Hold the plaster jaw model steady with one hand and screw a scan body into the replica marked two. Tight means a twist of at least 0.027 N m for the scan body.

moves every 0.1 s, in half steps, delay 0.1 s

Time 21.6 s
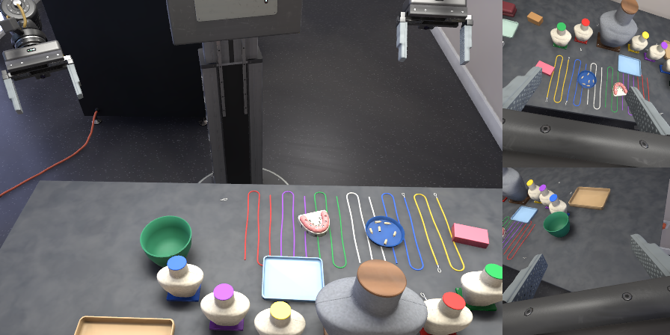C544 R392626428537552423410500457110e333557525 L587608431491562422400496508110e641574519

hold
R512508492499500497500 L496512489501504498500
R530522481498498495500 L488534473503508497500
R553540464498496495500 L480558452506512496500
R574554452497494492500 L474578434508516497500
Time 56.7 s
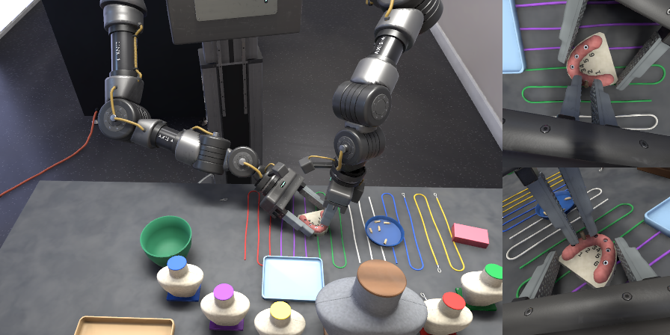C544 R534689398577543453448500415073e420655451 L537685396480598495532511594013e575585449

L501500498502492501500
L501500498510454502500
L500502500518414504500
L500502500522394505500
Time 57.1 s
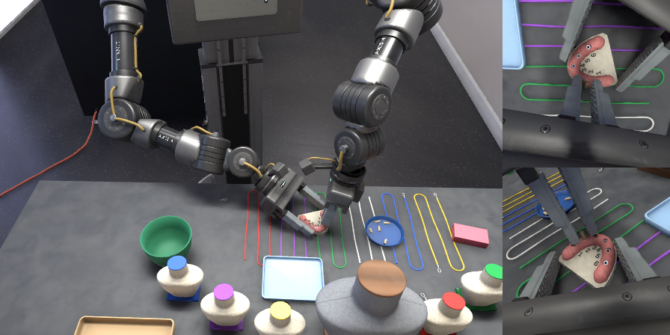C544 R534689398577543453448500415073e420655451 L537685396480598496511506599013e576588449

L500500500522390505500
L502500501523392503500
L500502500523390503500
L501500498522392505500
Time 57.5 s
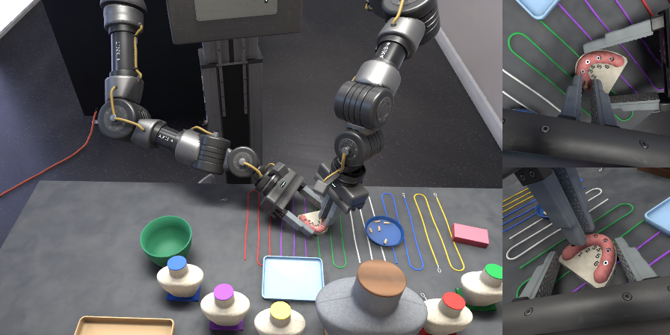C544 R534689398577543453448500415073e420655451 L537685396480598496436490576013e577594449

L500500500522390505500
L502500501522390505500
L500500500523390503500
L501502498523390503500
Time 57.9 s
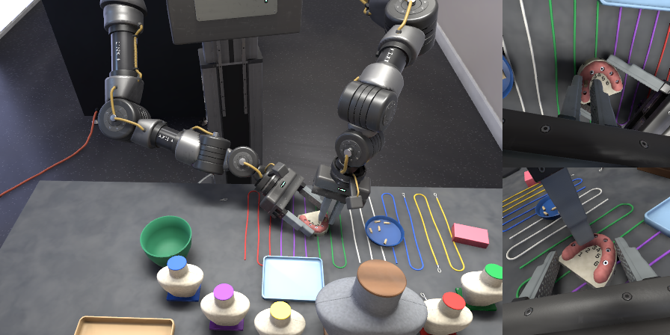C544 R534689398577543453448500415073e420655451 L537685396480598496402480494013e578599450

L498502499522390505500
L500500500522390505500e502508501
L500500500522390505500e502498501
L498500499522390505500e500500500
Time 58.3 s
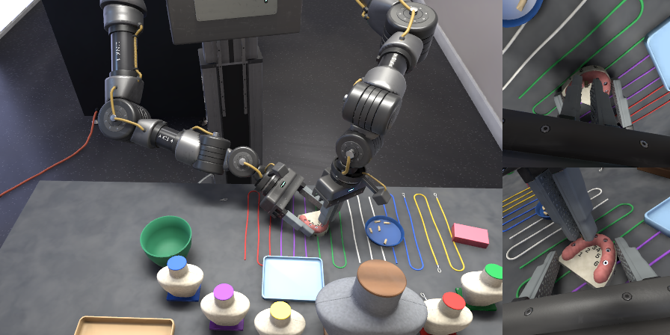C544 R534689398577543453448500415073e420655451 L537685396480598495432483429013e578602450

L500502500522390505500e499502497
L502500501524390504500e497494501
L500500500522390505500
L500500500522388505500e502504501
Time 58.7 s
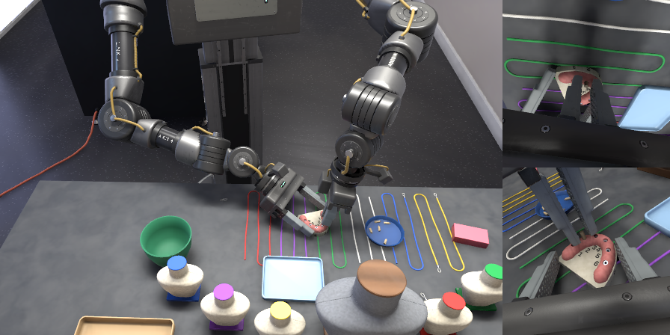C544 R534689398577543453448500415073e420655451 L537685396480598496504497400013e578602450

L500502500524388506500e498496499
L501498498522392505500e499490497
L500500500522392505500
L500500500522390505500e499504497
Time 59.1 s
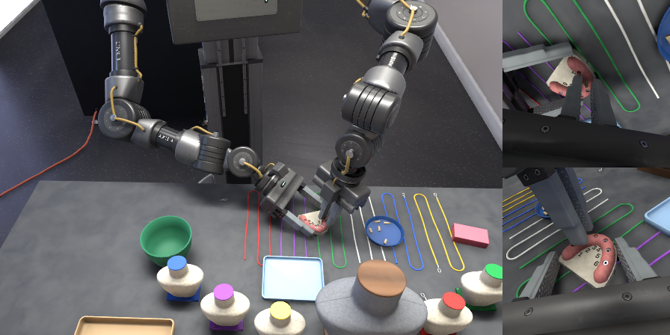C544 R534689398577543453448500415073e420655451 L537685396480598495576512436013e579603450

L502502501522390505500e501494498
L501500498522392505500
L500500500524390506500e497512501
L500500500522390505500
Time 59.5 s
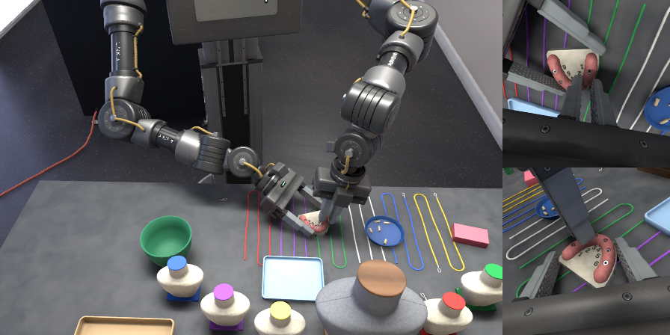C544 R534689398577543453448500415073e420655451 L537685396480598496597520512013e578603450

L500500500520396504500
L500502500514434504500
hold
hold
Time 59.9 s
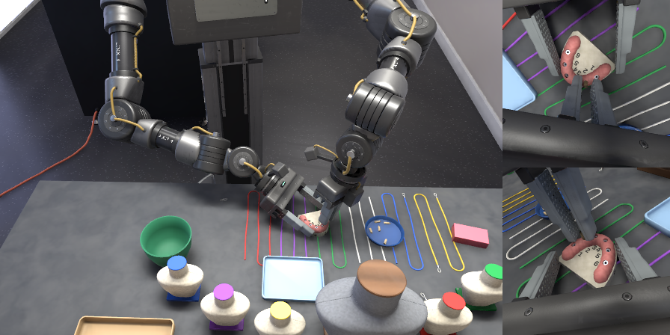C544 R534689398577543453448500415073e420655451 L537685396480598496572518567013e578606451

L500500500500500500487
hold
hold
hold
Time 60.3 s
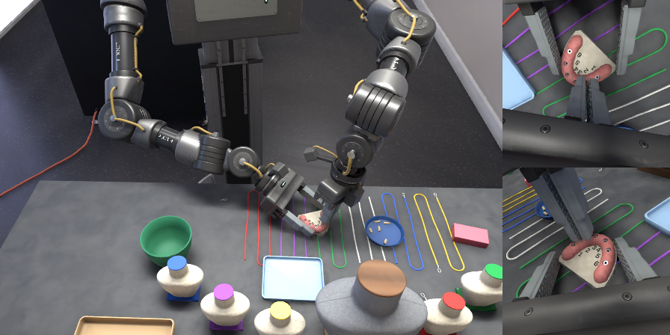C544 R534689398577543453448500415073e420655451 L537685396480598496572518567004e578606451

L500500500498508499500
L500500500490546498500
L500500500485586495500
L500500500480604496500
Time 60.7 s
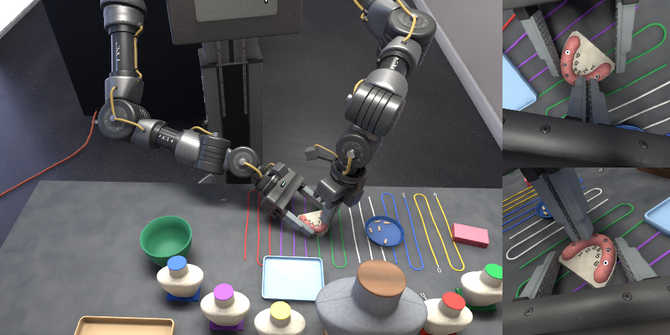C544 R534689398577543453448500415073e420655451 L537685396480598496590520540004e578605451

L500500500478610495500e502472496
L500500500478610495500
L500500500478610495500
L500500500478610495500
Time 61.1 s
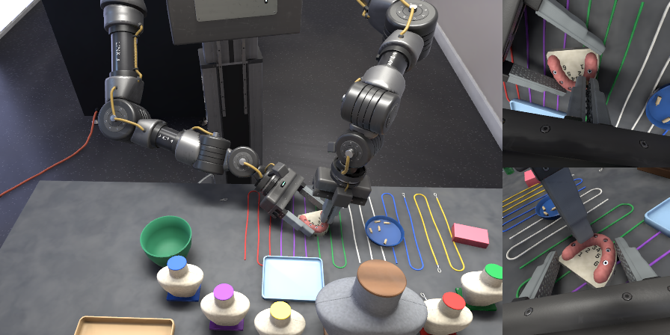C544 R534689398577543453448500414073e420655451 L537685396480598496593517469004e578599450

L500500500478608495500
L500500500478608495500e495468496
L500500500478608495500
L500500500478610495500
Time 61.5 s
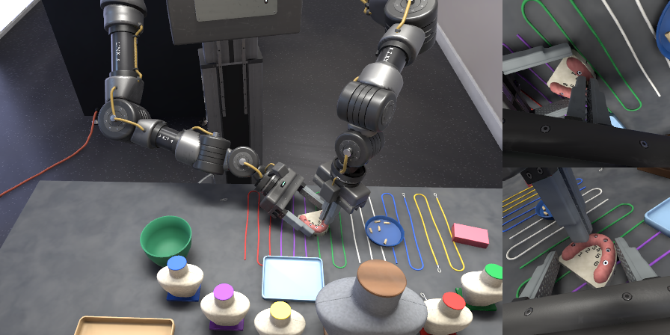C544 R534689398577543453448500414073e420655451 L537685396480598496542504409004e578594449

L500500500478610495500
L500500500478608495500
L500500500478608495500
L500500500478610495500
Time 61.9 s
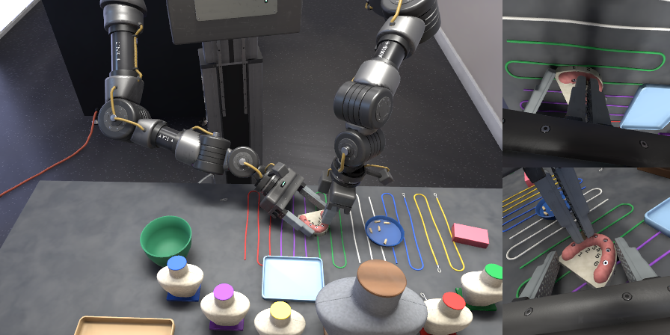C544 R534689398577543453448500414073e420655451 L537685396480598496463489408004e576588449

L500500500478610495500e495484498
L500500500478610495500e498494499
L500500500478610495500e500500500
L500500500478610495500e503500499
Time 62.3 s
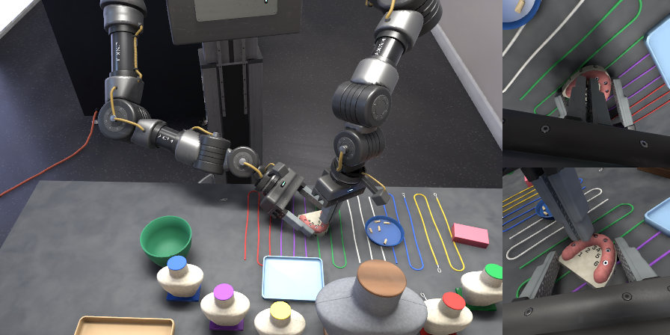C544 R534689398577543453448500414073e420656451 L537685396481598496408480466004e575586449

L500500500477610497500e504502502
L500500500477610497500e504500502
L500500500478610495500e500500500
L500500500478608495500e497500501
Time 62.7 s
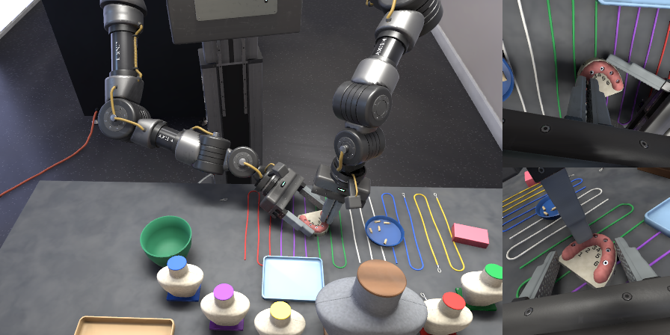C544 R534689398577543453448500415073e420656451 L537685396481598495418486555004e575586449

L500500500480610496500e498502499
L500500500478612495500e500502500
L500500500478610495500e501498498
L500500500478610495500e500500500
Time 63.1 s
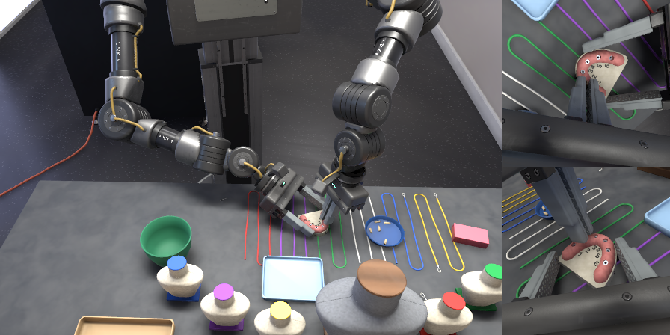C544 R534689398577543453448500414073e420655451 L537685396481598495474500597004e575586449

L500500500480602496500
L500500500488566497500
L500500500496526498500
hold
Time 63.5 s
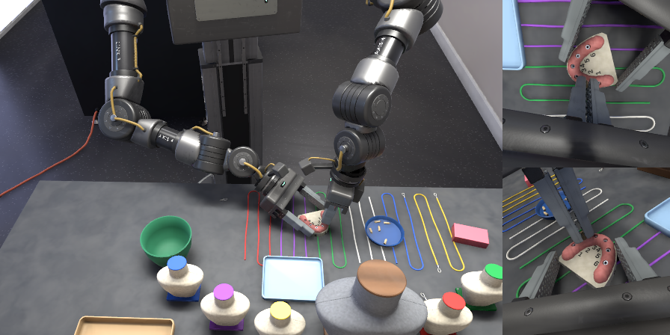C544 R534689398577543453448500414073e420655451 L537685396481598496532510594004e574585449

hold
L500500500500500500510
L500500500500500500509
hold
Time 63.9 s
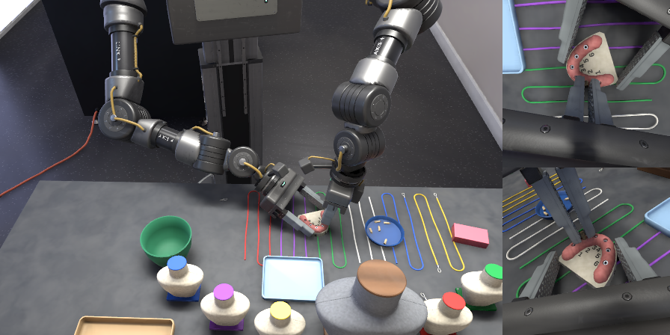C544 R534689398577543453448500414073e420655451 L537685396481598496533510594014e574585449

L500500500
L500500500502492501500
L500500500507454503500
L500500500515414505500
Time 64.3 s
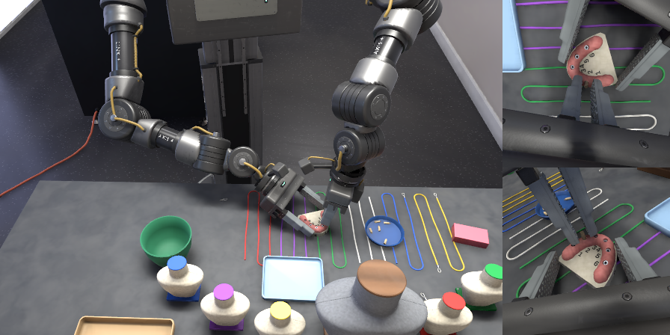C544 R534689398577543453448500414073e420655451 L537685396480598495520508598013e575586449

L501500498522394505500
L501500498524390506500
L500502500522390505500
L500502500523390503500
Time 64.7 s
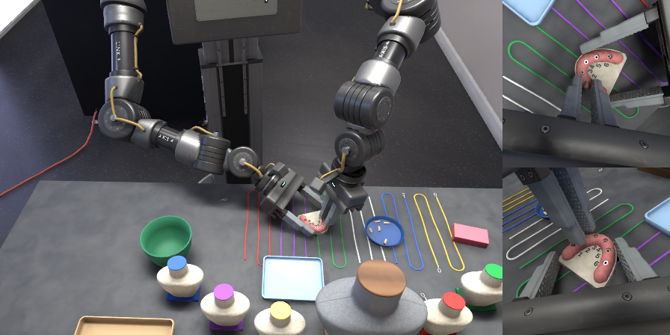C544 R534689398577543453448500414073e420655451 L537685396480598496444492582013e577592449

L500500500523390503500
L500500500522392505500
L502500501522390505500
L500500500522392505500
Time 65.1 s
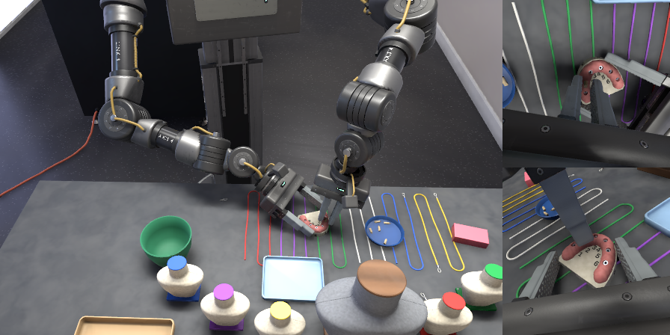C544 R534689398577543453448500414073e420655451 L537685396480598496403481514013e578598450

L500500500522390505500
L500500500523392503500
L500500500523388503500e497510501
L498502499522388505500e499498497
